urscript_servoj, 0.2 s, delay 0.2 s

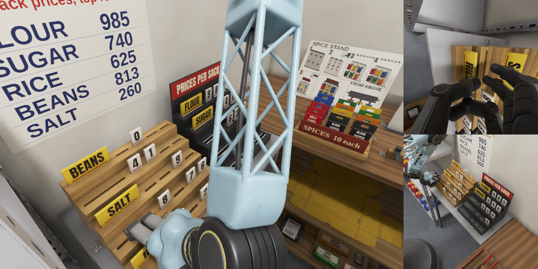R joints 31 67 41 135 33 -67 -37, 627 18 886, 61 -18 -77, 74 -22 64, 4, tips 0 9 163, 30 51 178, 0 37 179, -30 -25 119. Torso joints 658. Camera 456 196 1364, 29 -74 -61, -93 -37 1
servoj([0.5407, 1.1719, 0.7154, 2.3560, 0.5760, -1.1727, -0.6521])
rq_move(248)
set_thumb([0.000, 0.009, 0.163])
set_index([0.030, 0.051, 0.178])
set_middle([0.000, 0.037, 0.179])
set_ring([-0.030, -0.025, 0.119])
set_torso([0.658])

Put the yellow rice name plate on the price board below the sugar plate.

servoj([0.5312, 1.1888, 0.7069, 2.3462, 0.5652, -1.1781, -0.6466])
rq_move(249)
set_thumb([0.000, 0.009, 0.162])
set_middle([0.000, 0.037, 0.178])
